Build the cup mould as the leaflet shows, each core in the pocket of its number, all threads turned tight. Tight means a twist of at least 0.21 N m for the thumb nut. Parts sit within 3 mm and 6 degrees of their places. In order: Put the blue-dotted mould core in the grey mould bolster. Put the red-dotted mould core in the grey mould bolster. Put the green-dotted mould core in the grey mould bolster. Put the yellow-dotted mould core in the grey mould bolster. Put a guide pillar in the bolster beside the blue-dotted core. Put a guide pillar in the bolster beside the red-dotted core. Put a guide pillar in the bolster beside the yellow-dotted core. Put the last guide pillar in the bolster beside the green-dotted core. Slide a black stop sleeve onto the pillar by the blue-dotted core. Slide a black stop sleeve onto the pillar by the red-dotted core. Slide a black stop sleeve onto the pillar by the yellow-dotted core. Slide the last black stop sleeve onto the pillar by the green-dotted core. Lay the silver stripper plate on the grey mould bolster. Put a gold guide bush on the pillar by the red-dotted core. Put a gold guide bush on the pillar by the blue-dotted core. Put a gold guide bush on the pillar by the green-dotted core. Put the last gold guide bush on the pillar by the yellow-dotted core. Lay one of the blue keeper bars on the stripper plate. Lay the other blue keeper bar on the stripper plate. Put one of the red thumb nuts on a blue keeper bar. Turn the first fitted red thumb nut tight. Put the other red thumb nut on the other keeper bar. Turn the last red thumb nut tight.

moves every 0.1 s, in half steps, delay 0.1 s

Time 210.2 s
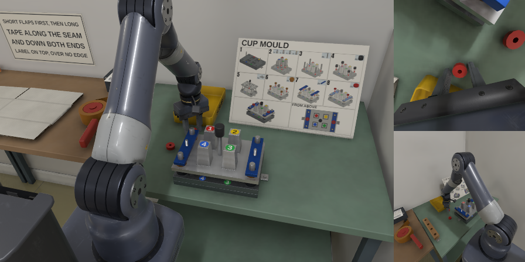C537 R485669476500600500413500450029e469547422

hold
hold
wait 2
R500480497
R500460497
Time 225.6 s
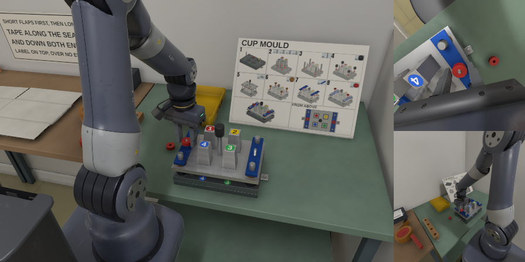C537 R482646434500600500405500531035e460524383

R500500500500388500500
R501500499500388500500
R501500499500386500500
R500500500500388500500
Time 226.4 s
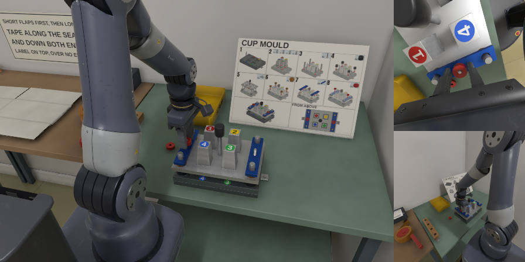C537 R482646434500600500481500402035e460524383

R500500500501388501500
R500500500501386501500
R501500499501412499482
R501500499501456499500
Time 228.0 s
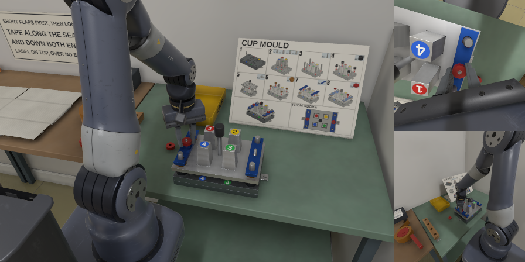C537 R482646434500600500400500493027e460524383

R503500503501614501500
R503500503501614501500
R503500503501614501500
R503500503501614501500
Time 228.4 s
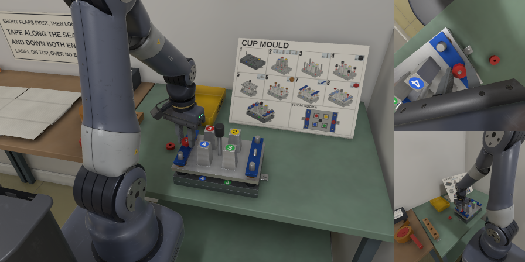C537 R482646434500600500429500570027e460524383

R503500503501612501500
R504500501501612501500
R504500501500612500500
R504500501501612499500
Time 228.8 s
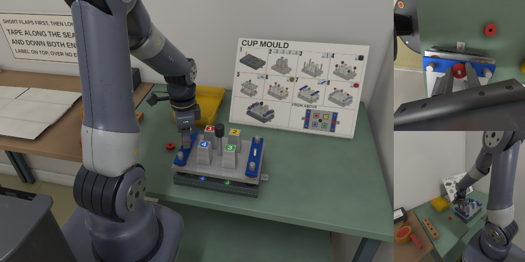C537 R482646434499600500505500600027e460524383

R504500501501614499500
R503500500500614500500
R504500498500614500500
R504500498500614500500
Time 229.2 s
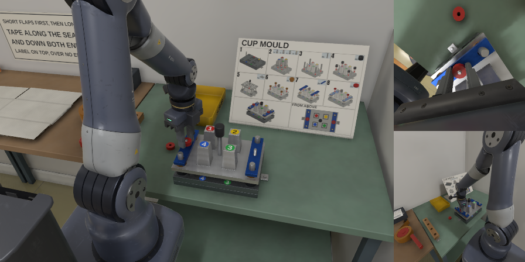C537 R482646434499600501572500570027e460524383

R504498498500612500500
R504498498500614500500
R501498499500586500500
R501498499500542500500
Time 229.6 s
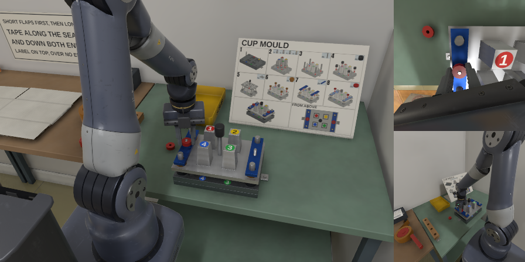C537 R482646434499600501599501490027e460524383

hold
hold
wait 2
R501498499500500500510
R501498499500500500508
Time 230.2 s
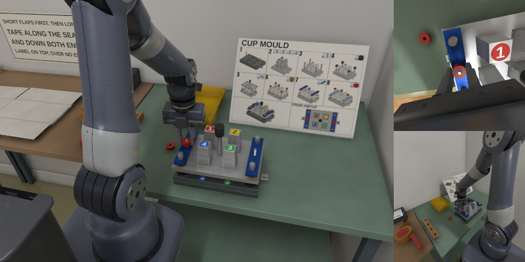C537 R482646434499600501599501485028e460524383

hold
R501500499
R501500499500474500500
R500500500500430500500
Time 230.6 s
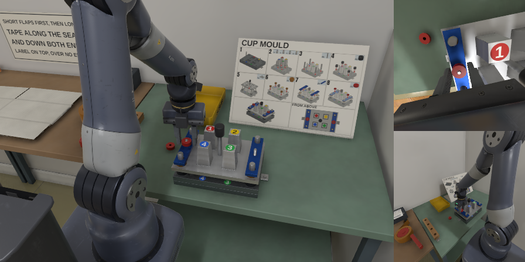C537 R482646434500600501599501485035e460524383

R500500500500398500500
R500500500500388500500
R501500499500386500500
R500500497500386500500
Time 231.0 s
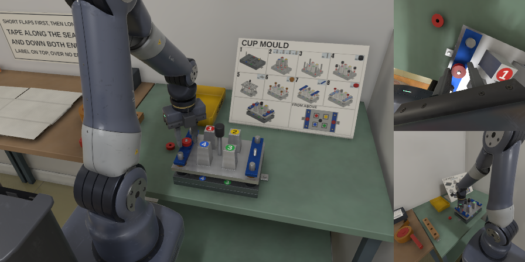C537 R482646434499600501582500557035e460524383

R500500497500388500500
R500500500500386500500
R500498500500386500500
R500498500500386500500
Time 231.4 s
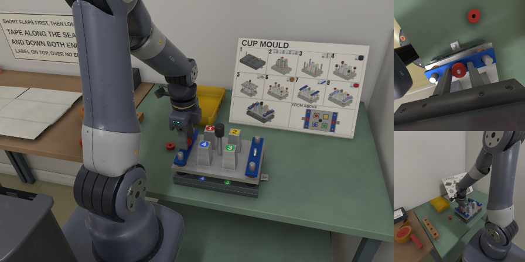C537 R482646434499600500511500599035e460524383

R501500499500388500500
R501500499500386500500
R500500497500386500500
R499500499500388500500
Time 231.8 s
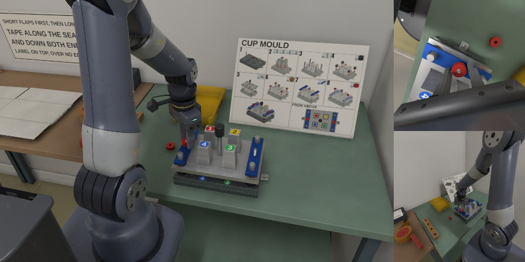C537 R482646434499600500433500575035e460524383

R500500500500386500500
R500498500500386500500
R501498499500388500500
R501500499500388500500
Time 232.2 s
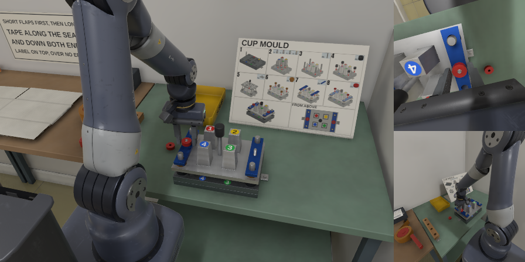C537 R482646434500600500400500499035e460524383

R501500499500388500500
R500500500500388500500
R500500500501386501500
R500500500501386501500
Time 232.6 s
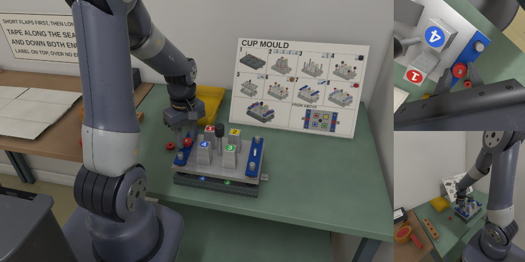C537 R482646434500600500434500425035e460524383

R501498499501388499500
R501498499501386499500
R500500500500388500500
R500500500500386500500
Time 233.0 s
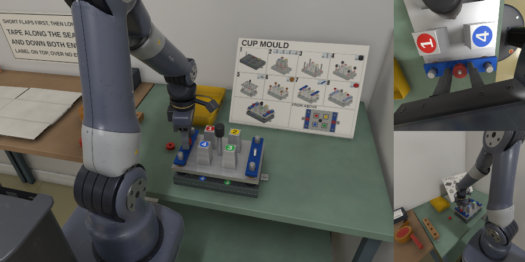C537 R482646434500600501512501401035e460524383

R500500500500412500482
R500500497500458500500
R501502499500514500500
R500502500500570500500
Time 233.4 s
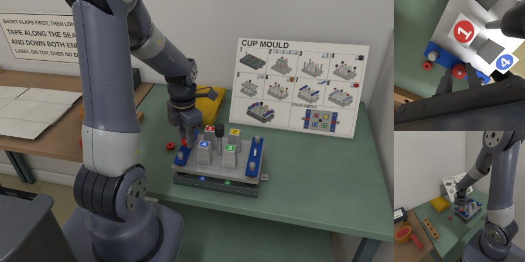C537 R482646434499600501557501418028e460524383

R500502500500602500500
R500500500500612500500
R500500500500616500500
R500500500500616500500
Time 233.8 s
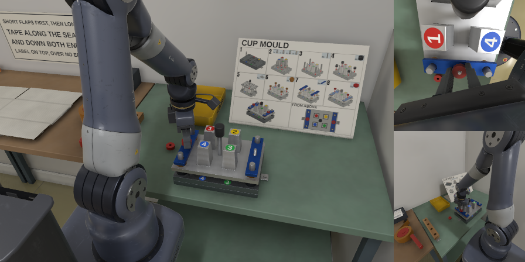C537 R482647434500600501488501401027e460524383

R500500500500616500500
R500500503500614500500
R500500503500614500500
R500500503500614500500
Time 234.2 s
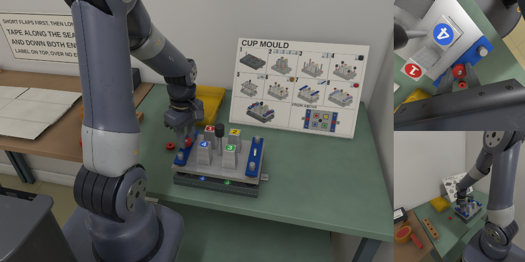C537 R482647434500600500417500444027e460524383

R500500503500614500500
R502500504501614501500
R503500503501614501500
R503500503501616501500
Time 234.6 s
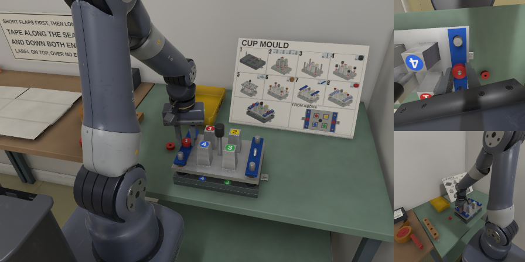C537 R482647434500600500403500524027e460524383

R503500503501616501500
R503500503501614501500
R503500503501614501500
R504500501501614501500
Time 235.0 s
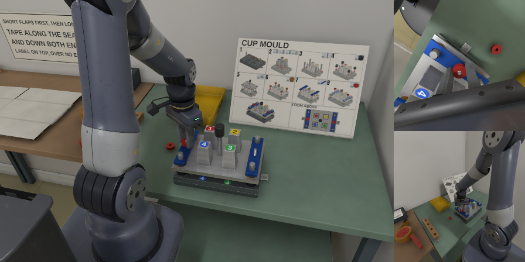C537 R482647434500600500453500589027e460524383

R504500501500616500500
R504500501500614500500
R504500501501614499500
R506500500500616500500
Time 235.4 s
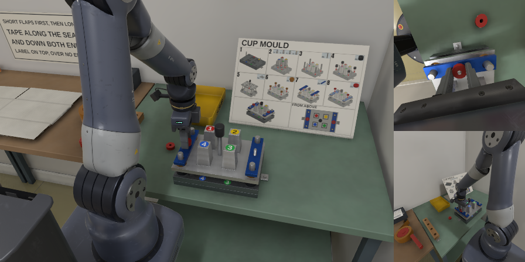C537 R482647434499600500525500597027e460524384

R506500500500614500500
R504500498500614500500
R504500498499614499500
R504500498499616499500
